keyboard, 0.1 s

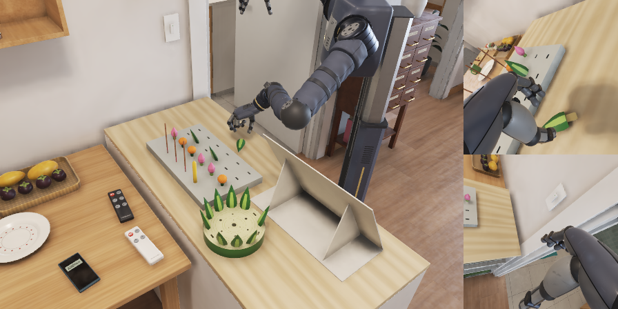R 109 504 1663, 0 100 0, -100 0 6, 96, tips 15 -12 123, 21 106 124, 4 106 125, -13 107 122, -28 104 102. L 50 886 1352, -9 100 -2, 99 9 -6, 49, tips 15 -13 125, 23 -82 127, 6 -70 122, -10 -41 66, -22 -39 59. Base. Camera 959, 1 60 80, 100 -2 0

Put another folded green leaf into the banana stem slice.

L> z19 thumb 0 6 -1 index -2 -5 -1 middle 1 6 -17
